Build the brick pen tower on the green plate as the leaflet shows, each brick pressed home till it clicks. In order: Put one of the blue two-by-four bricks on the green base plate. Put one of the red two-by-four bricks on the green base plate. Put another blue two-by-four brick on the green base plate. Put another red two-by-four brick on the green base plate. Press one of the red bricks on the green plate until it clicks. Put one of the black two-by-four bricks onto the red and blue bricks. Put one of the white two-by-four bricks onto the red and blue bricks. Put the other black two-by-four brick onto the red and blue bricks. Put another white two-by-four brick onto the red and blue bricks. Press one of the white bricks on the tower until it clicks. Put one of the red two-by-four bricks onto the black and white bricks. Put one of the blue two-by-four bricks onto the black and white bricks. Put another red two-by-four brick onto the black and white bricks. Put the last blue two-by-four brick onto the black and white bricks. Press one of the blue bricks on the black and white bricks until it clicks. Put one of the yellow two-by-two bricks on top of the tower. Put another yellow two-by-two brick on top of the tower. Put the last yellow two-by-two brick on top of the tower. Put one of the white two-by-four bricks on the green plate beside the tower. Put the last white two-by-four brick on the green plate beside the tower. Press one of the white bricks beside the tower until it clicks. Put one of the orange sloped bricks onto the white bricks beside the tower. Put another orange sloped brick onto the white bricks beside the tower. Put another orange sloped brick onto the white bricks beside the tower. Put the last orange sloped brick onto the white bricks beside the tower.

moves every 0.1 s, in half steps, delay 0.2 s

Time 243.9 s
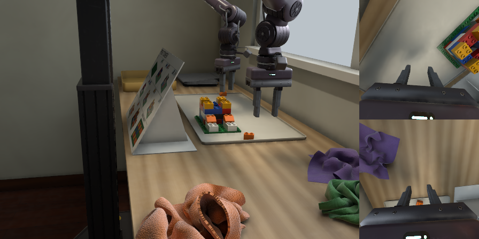C517 R559566483500600500401500486040e518456436 L548574606500600500433500426045e515470660

L507512602500466500500e461490535
L507512602500466500500e465492530
L506510599500466500500e468492524
L507510602501466498500e472494519
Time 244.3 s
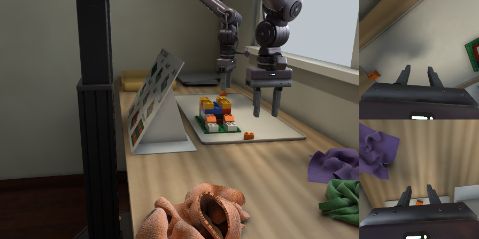C517 R559566483500600500401499486040e518456436 L550577629500600500454500411045e506467670

L507512602501466498500e477496514
L506512599500466500500
L506512597500466500500
L507512595500468500500
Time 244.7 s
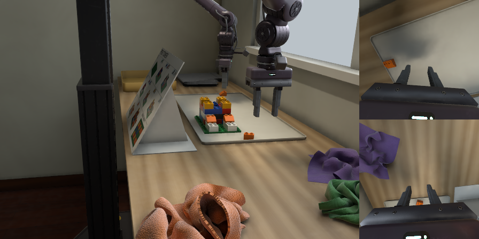C517 R559566483500600500401500486040e518456436 L552580652500600500480500402045e499465675

L504514582500472500500
L503514563501478498500
L501512540501486498500
L500508523502492501500
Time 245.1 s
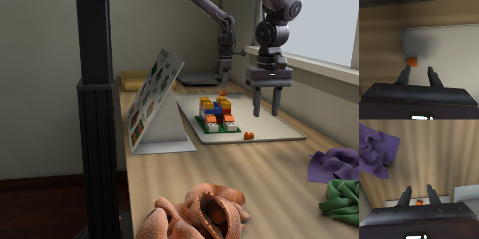C517 R559566484500600500401500486040e518456436 L554583671500600500503500400045e496466676

L500504508502496501500
hold
hold
hold
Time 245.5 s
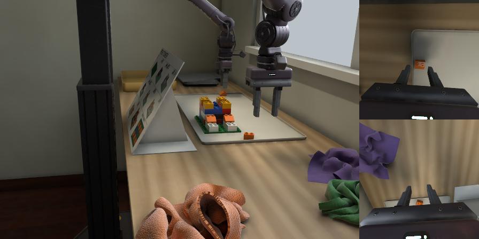C517 R559566483500600500401500486040e518456436 L554585676500600500509500400045e497467675

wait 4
L499500498
hold
hold
hold
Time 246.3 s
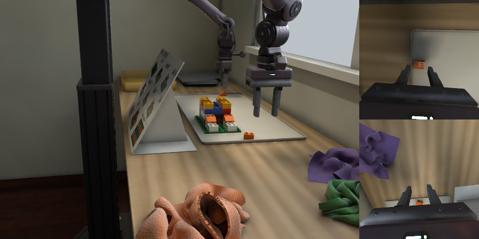C517 R559566483500600500401500486040e518456436 L554585675500600500509500400045e497468675

L498508499
L499518498
L497526497
L498528499
L499524498
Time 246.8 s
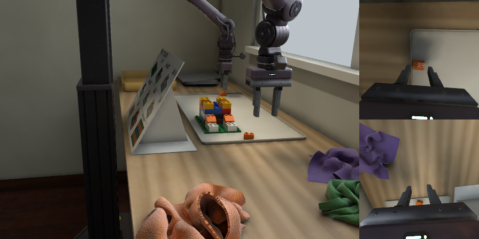C517 R559566483500600500401500486040e518456436 L554588675500600500508500400045e498469674

L498516499
L498506499
hold
L498498499500500500460
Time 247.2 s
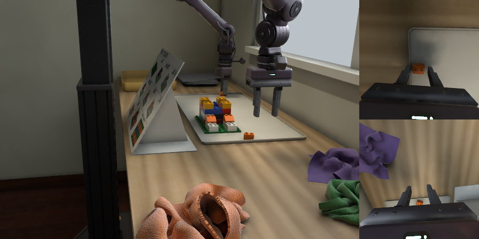C517 R559566483500600500401500486040e518456436 L555593675500600500509500400045e500472671

L498498499500500500460
L498498499500500500460
hold
hold
L498498499500500500464
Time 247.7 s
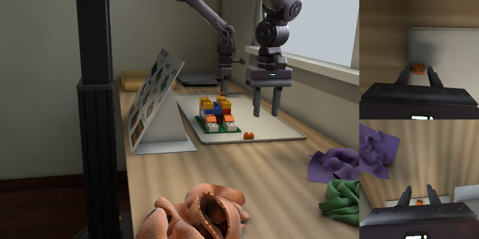C517 R559566483500600500401500486040e518456436 L555593675500600500509500400043e500473671

hold
hold
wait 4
L497486497
L494474490501502498500e496480513
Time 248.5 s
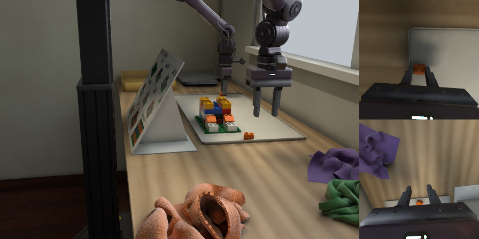C517 R559566483500600500401500486040e518456436 L555593675500600500509500400030e500473671

L492460469501510498500
L488454440500518500500
L483458419499526502500
L483466406499530502500
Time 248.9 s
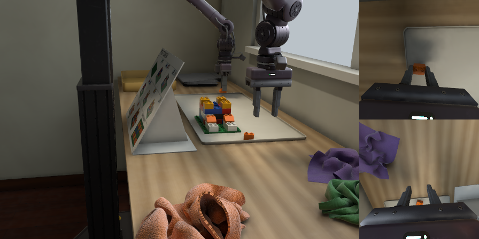C517 R559566484500600500401500486040e518456436 L554587670500600501503501400030e498468674

L482474401500530500500
L480480399498532499500
L478482398498532499500e524498488
L480484399500532500500
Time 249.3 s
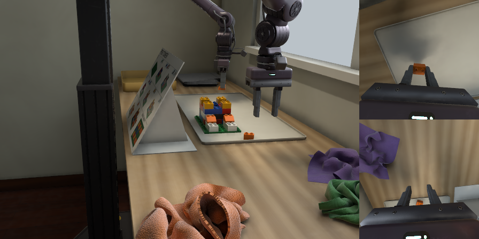C517 R559566483500600500401500486040e518456436 L550580652500600501484501401030e496465676

L480484399500532500500
L480484399500530500500
L480484399500530500500
L478484398499532502500
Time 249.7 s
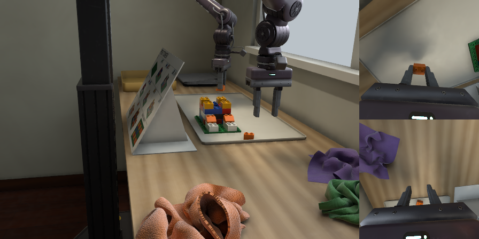C517 R559566483500600500401500486040e518456436 L546577629500600500459500409030e502466673

L478484398499532502500e551514452
L480484399500532500500e555510445
L482482400500532500500
L478482400500532500500
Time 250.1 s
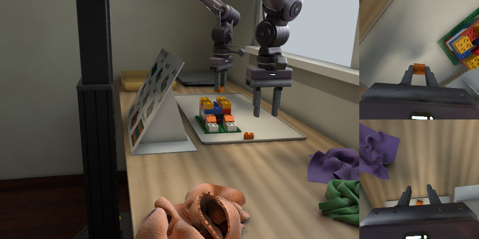C517 R559566483500600500401500486040e518456436 L541573603500600500436500423030e511470665

L478484400498532499500
L478484400498532499500
L480484401500530500500e544506415
L480484399500530500500e548490403
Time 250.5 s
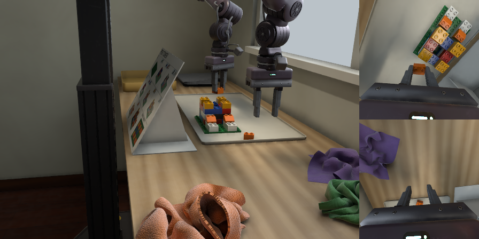C517 R559566483500600500401500486040e518456436 L538570583500600500421500439030e522473650

L480484401500532500500e542482400
L480486401500532500500
L478492400500532500500
L479500405498530499500
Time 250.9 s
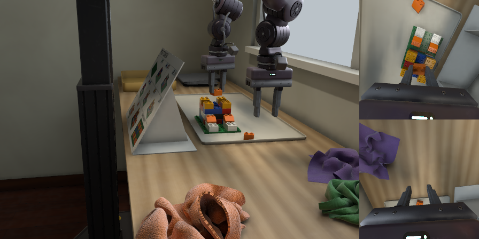C517 R559566483500600500401500486040e518456436 L533566558500600500407500463030e531472630

L483516420498526499500
L488534440500520500500
L492550469
L496556493499502498500
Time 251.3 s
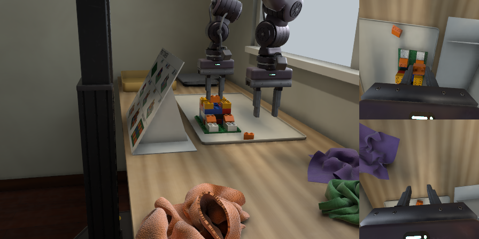C517 R559566483500600500401500486040e518456436 L529568538500600500401500484030e533474609

L499544504
L499526504
L498512501
hold
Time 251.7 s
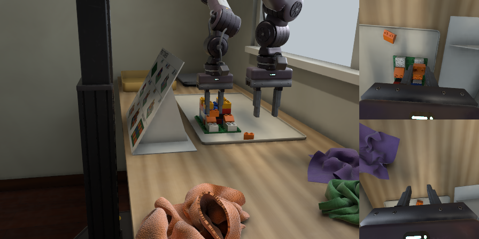C517 R559566483500600500401500486040e518456436 L529579536500600500401500486030e530478603

hold
hold
hold
hold
L499498504
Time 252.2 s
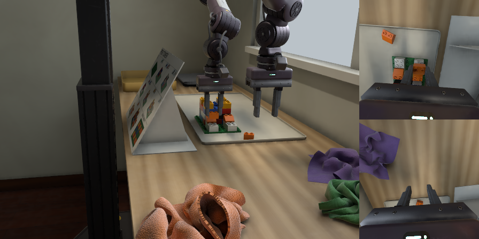C517 R559566483500600500401500486040e518456436 L529580535500600500401500486030e529479603

L499498504
L499498504
hold
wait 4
L498502499
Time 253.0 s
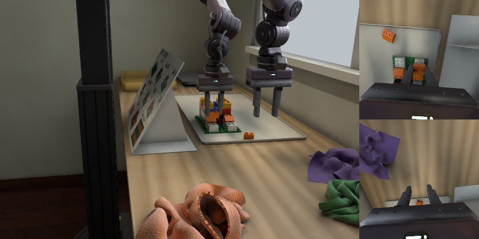C517 R559566483500600500401500486040e518456436 L529580536500600500401500486030e529479603

L499506498
L498512499
L498516501
L495516503
L497514503
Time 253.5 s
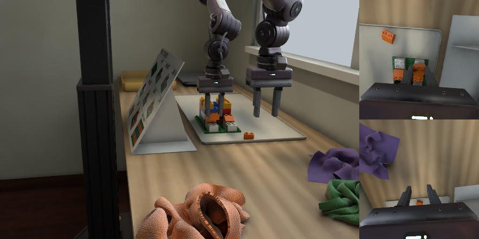C517 R559566483500600500401500486040e518456436 L529582536500600500401500486030e529480602

L499510504
L497508503
L498508501
L498508501
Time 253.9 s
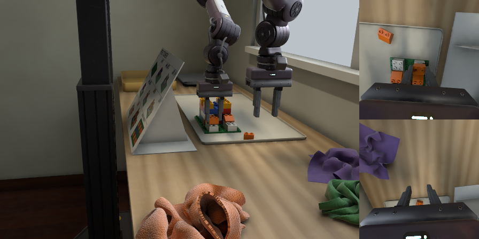C517 R559566483500600500401500486040e518456436 L529585536500600500401500486030e528481602

L498510501
L498516501
L498518501
L498518501
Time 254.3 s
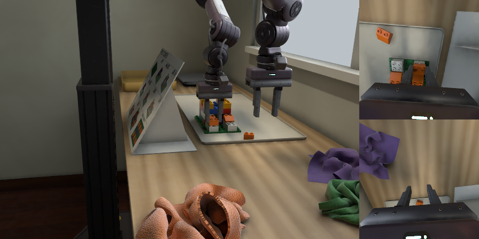C517 R559566483500600500401500486040e518456436 L529586536501600500401501486030e527482601

hold
hold
hold
hold
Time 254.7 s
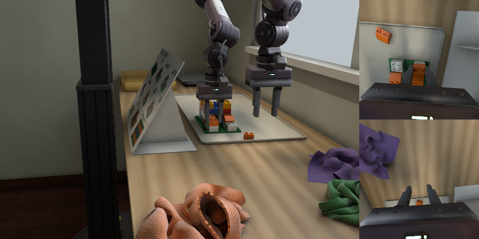C517 R559566483500600500401500486040e519456436 L529587536501600500401501486030e527482601

hold
L498510501
L498502501500500500510
L498500501
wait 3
